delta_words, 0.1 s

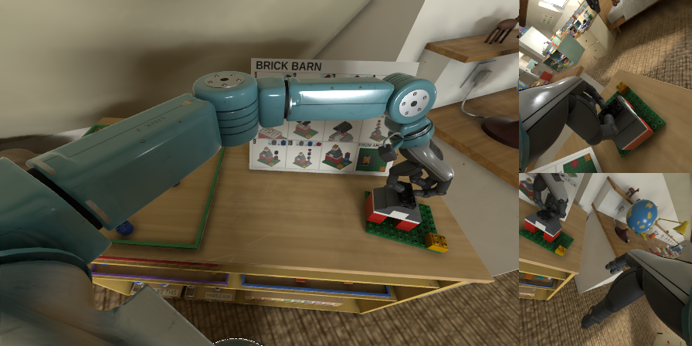R 455 258 -19, 0 100 0, 53 0 85, 96, tips 15 -12 123, 21 106 124, 4 106 125. L 322 358 254, 0 100 0, -93 0 36, 8, tips 18 -30 107, 18 -62 108, 7 -44 64. Base. Head 32 49. Camera 456, 0 76 66, 100 0 0

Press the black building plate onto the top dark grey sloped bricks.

R right 0 L right 1 down 1 tipaway 0 close 8t500497498i501504498m500500500
